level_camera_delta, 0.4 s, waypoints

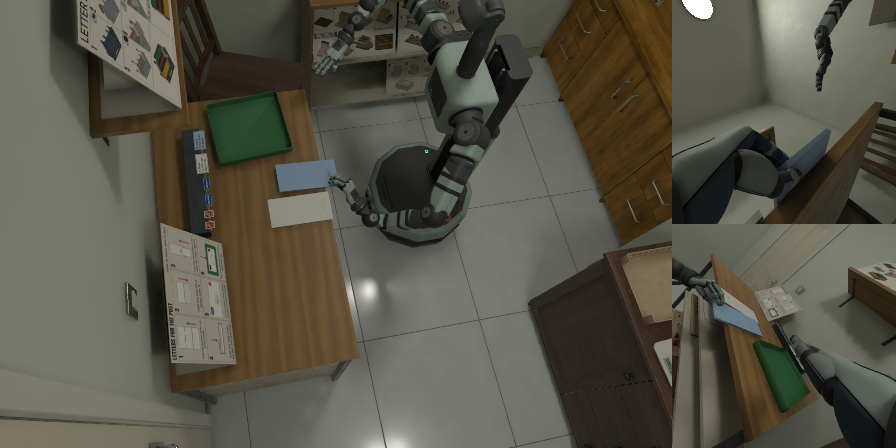R 94 1629 1281, -23 94 -27, -60 -35 -72, 25, tips 47 87 62, 22 121 81, 3 129 86, -15 121 82. L 115 1767 888, -82 24 52, 6 94 -34, 3, tips 15 -32 104, 13 -48 106, 3 -46 105, -10 -42 102. Base. Camera 2589, 6 93 37, 100 -7 0

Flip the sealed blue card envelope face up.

R499500500500500500499i500500500m500500500r500500500 L498473496496501499497t498481492i504518492m501506497r501503498 B500500500
